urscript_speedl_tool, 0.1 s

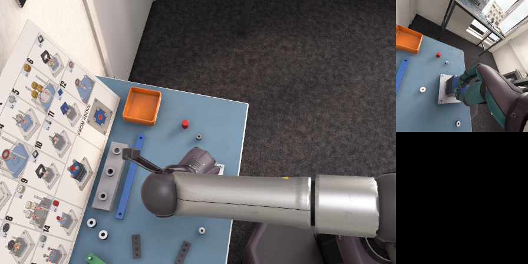R 29 800 263, -1 100 0, 59 1 81, 17, tips 15 31 125, 24 63 125, 7 62 126, -10 40 66, -22 39 60. Base. Camera 925, 5 91 42, 100 -6 0

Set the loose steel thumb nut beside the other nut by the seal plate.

speedl(in_tool([-0.001, -0.002, 0.018, -0.03, 0.01, 1.96]), a=5)
rq_move(210)
set_thumb([0.000, 0.000, 0.000])
set_index([0.000, 0.000, 0.000])
set_middle([0.000, 0.000, 0.000])
set_ring([0.000, 0.000, 0.000])
set_little([0.000, 0.000, 0.000])
set_base([0.000, 0.000, 0.00])
